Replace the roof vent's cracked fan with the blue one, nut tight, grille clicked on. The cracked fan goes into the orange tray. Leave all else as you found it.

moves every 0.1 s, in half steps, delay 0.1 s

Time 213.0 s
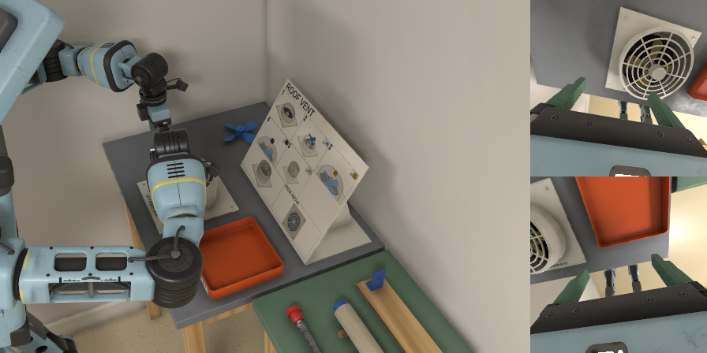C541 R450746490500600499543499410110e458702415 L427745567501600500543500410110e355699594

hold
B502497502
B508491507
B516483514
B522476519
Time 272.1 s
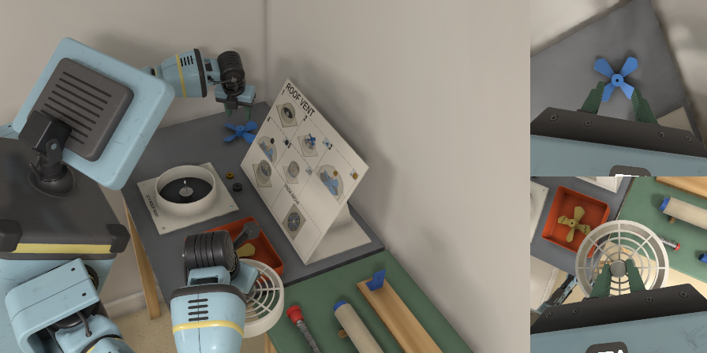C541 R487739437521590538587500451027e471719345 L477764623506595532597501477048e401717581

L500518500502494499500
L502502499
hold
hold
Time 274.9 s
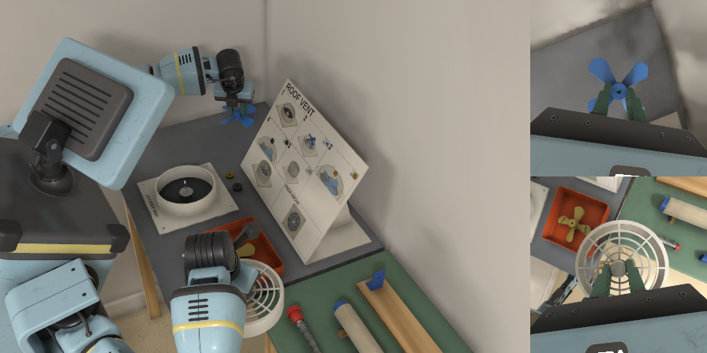C541 R487739437521590538587500451027e471719345 L475758621506594534599500483026e398714582

L457492415
L457496412e455488520
L459498411
L458500409
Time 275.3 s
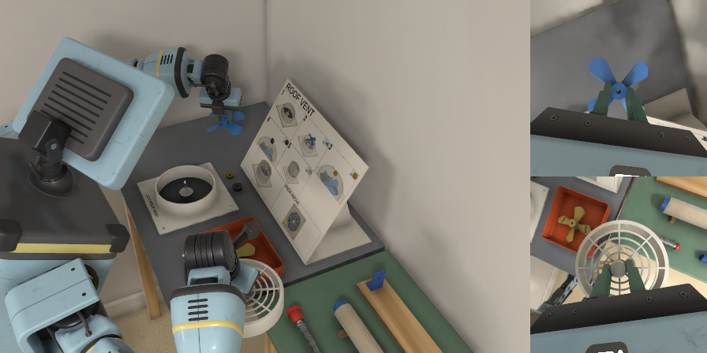C541 R487739437521590538587500451027e471719345 L467755603507594534598500482026e387711589

L456500410
L457498412
L459498411498502501500
L458500409
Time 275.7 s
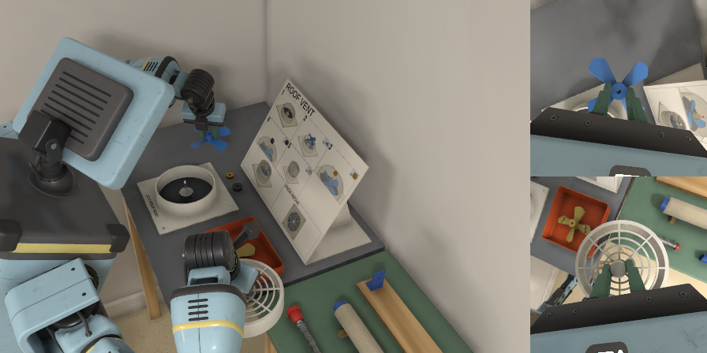C541 R487739437521590538587500451027e471719345 L457754584507594534598499482026e381710591

L456500410
L459500411e510474490
L461508414e512462486
L463520423
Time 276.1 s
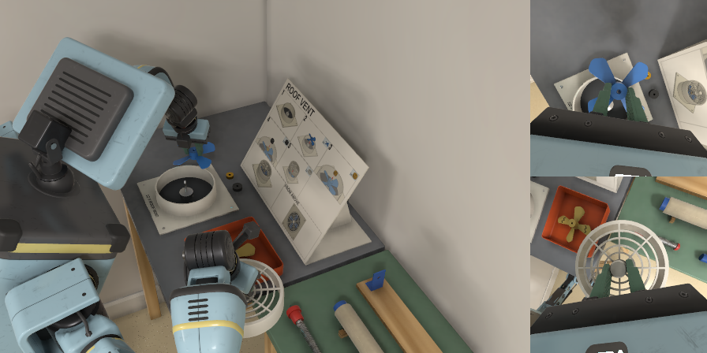C541 R487739437521590538587500451027e471719345 L448754564507594534598500481026e381708590

L475532448
L490540477498502501500
L497528492
L499510498500500500500
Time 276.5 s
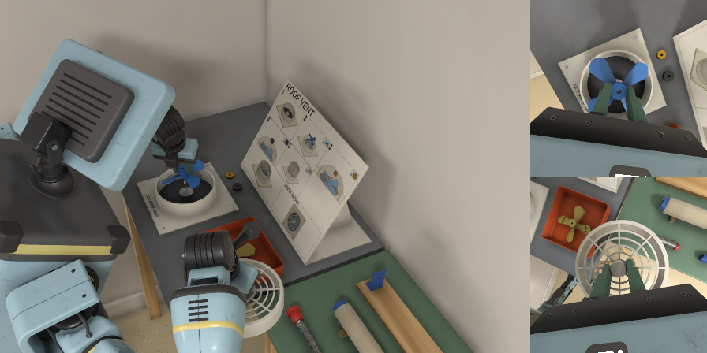C541 R487739437521590538587500451027e471720345 L442760553507594533598500481026e384707589

hold
hold
hold
L503502500
L504506499
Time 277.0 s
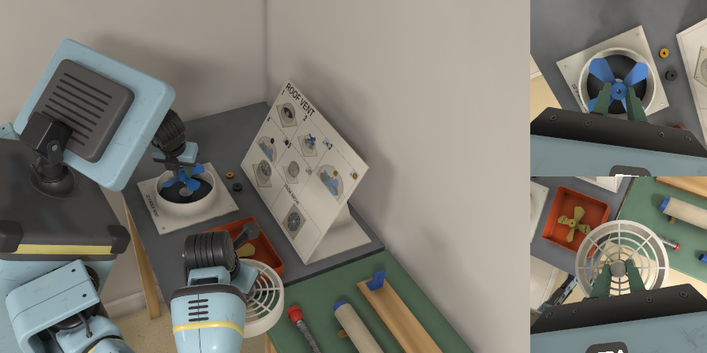C541 R487739437521590538587500451027e471720345 L442762552507594533598500481026e384708589

L503508498
L502510499
L500510500
L498508501
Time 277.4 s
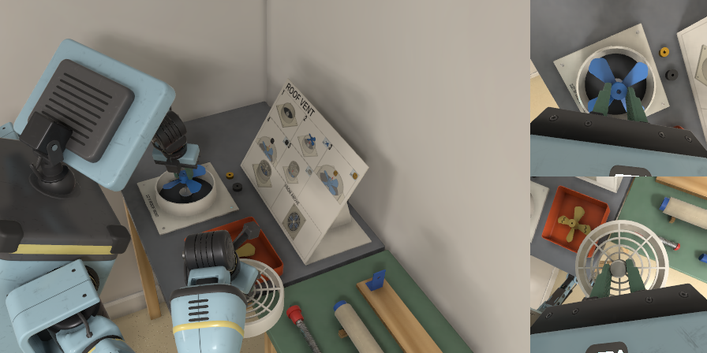C541 R487739437521590538587500451027e471720345 L443763552506594533598500481026e385709589

L498506501
hold
hold
hold
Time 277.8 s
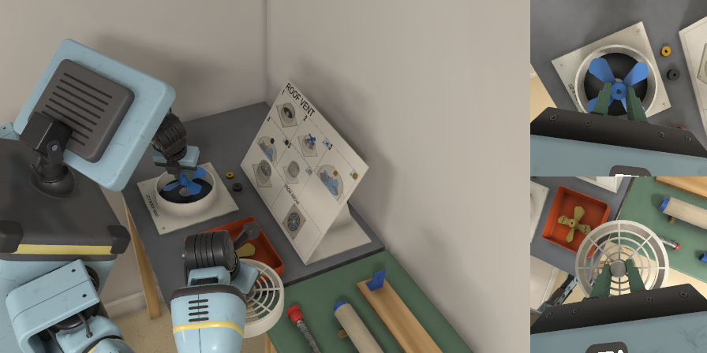C541 R487739437521590538587500451027e471720345 L443765552507594533598500481026e385709589

L498514501
L498528501
L498532501
L498530501
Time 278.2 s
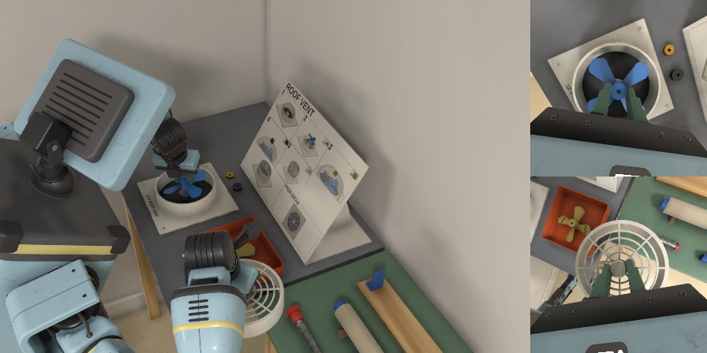C541 R487739437521590538587500451027e471720345 L443768552507594533598500481026e385711589

L498526501
L498520501
hold
hold
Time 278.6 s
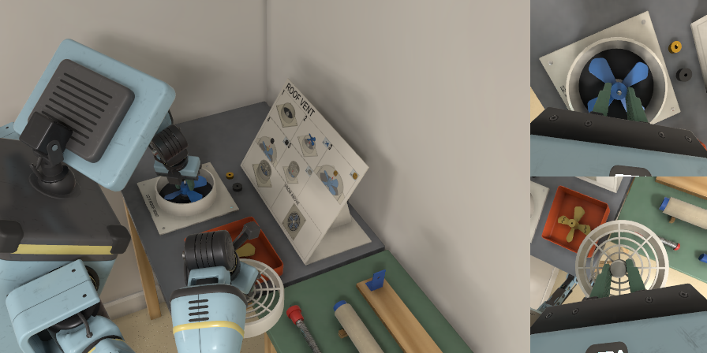C541 R487739437521590538587500451027e471720345 L443773552507594533598500481026e386714589

L498504501501500502513
hold
hold
hold
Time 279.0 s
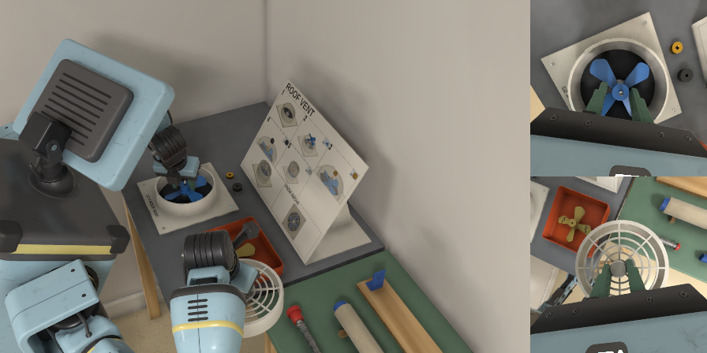C541 R486739437521590538587500451027e471720345 L442773552507594534598500481039e386714589

L503500500
L503484500
L506464501498504501500
L511444504494520505500e486466501
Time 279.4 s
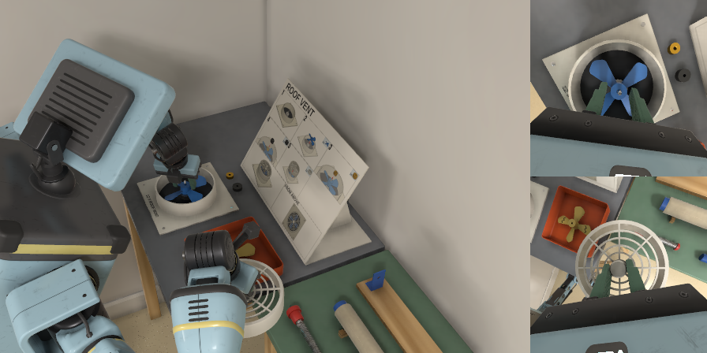C541 R487739437521590538587500451027e471720345 L443771552506594534598500480039e386713589

L523436513489536509500e481472505
Re499500498 L543456530486544511500e488490504
L560484545486546511500e500502500
L569498550487544510500
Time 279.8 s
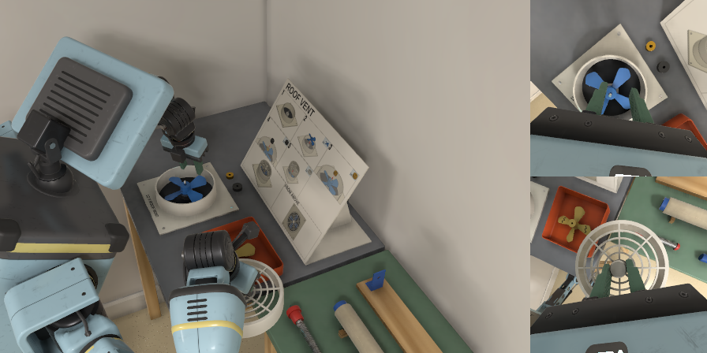C541 R486739437521590538587500451027e471719345 L448760556508596525591504458039e383708590

L570502552486542508500
L569514550486544508500
L564524547487546510500
L551544536487548510500
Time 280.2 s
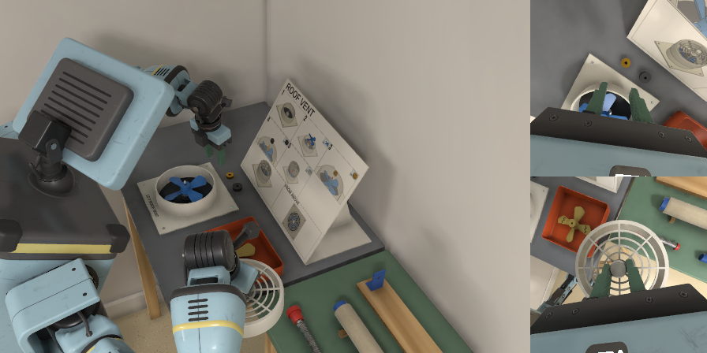C541 R487739437521590538587500451027e471719345 L463761567506599512572504431039e388712588

L535560526487546510500
L517558512491536507500
L505544504494524505500
L500522500497512502500
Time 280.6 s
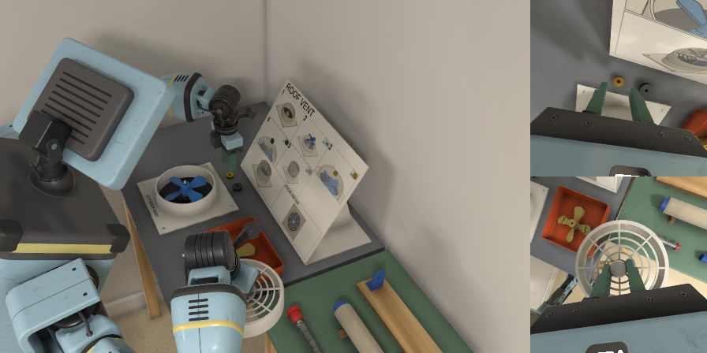C541 R487739437521590538587500451027e471719345 L471773573500600501543501410039e395719585

hold
hold
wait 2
L500516500
L500530500
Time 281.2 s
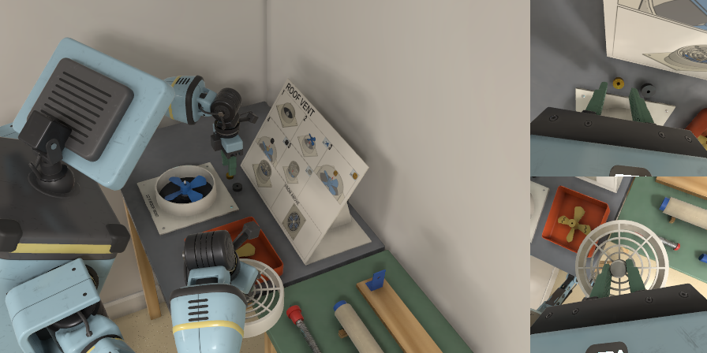C541 R487739437521590538587500451027e471719345 L471775573499600500540500409039e395720585

L498534501
L498528501
L499516498
L499506498
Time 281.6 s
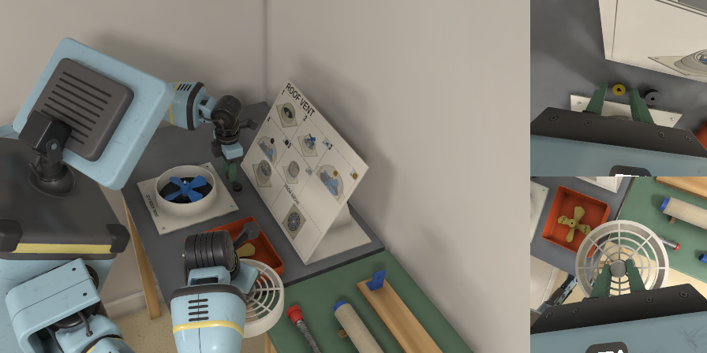C541 R487739437521590538587500451027e471719345 L471781573499600500541500409039e395723585

hold
L500500500500500500470
hold
hold
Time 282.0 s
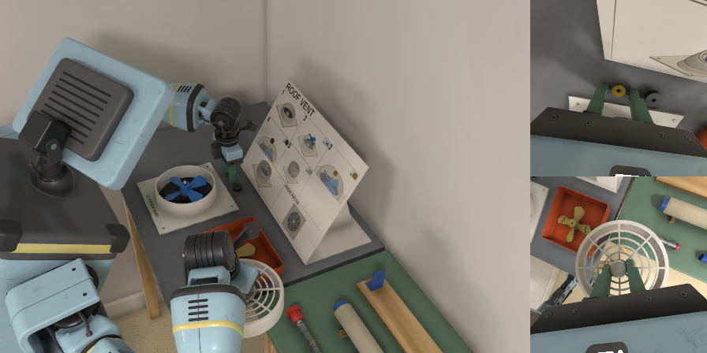C541 R487739437521590538587500451027e471719345 L471782573499600500541500409038e395724585

hold
hold
hold
L500486500
L500468500
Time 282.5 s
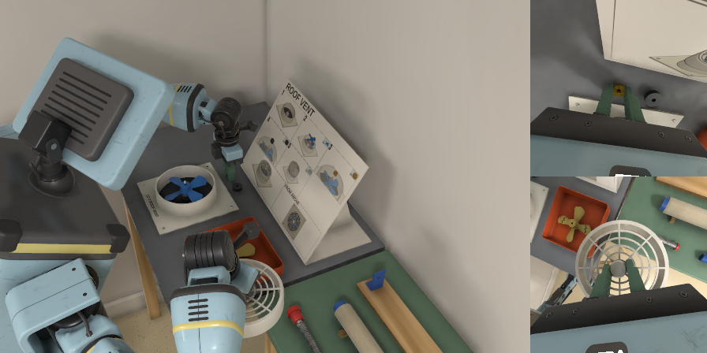C541 R487739437521590538587500451027e471719345 L471782573499600500541500409020e395724585

L497444500
L495428496e491460502
L482422486
L464428473
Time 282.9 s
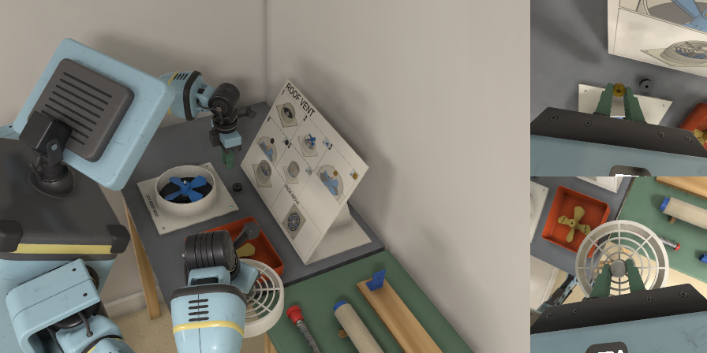C541 R487740437521590538587500451027e471720345 L470769572500600500541500409020e395718585

L444446460
L431470453
L427484448
L426494446
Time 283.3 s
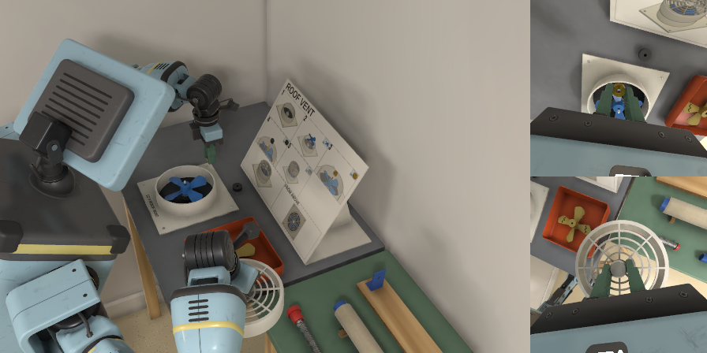C541 R487739437521590538587500451027e471720345 L457759563500600501541500409020e387712589

L430508448e459496516
L437522455
L461534472
L483540488
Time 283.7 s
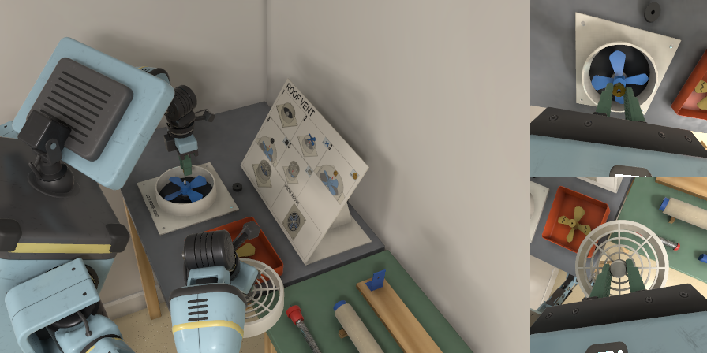C541 R486739437521590538587500451027e471719345 L443761553500600501540500409020e378712592

L496524495
hold
hold
L500500500
hold
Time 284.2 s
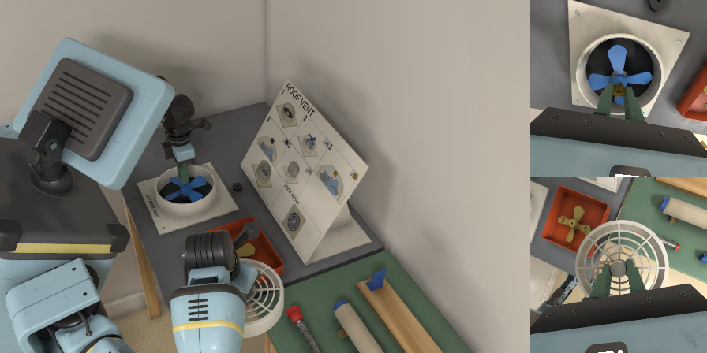C541 R487739437521590538587500451027e471719345 L442765552500600500541500409020e377715593

L500506500
L500508500
L500510500
L500510500
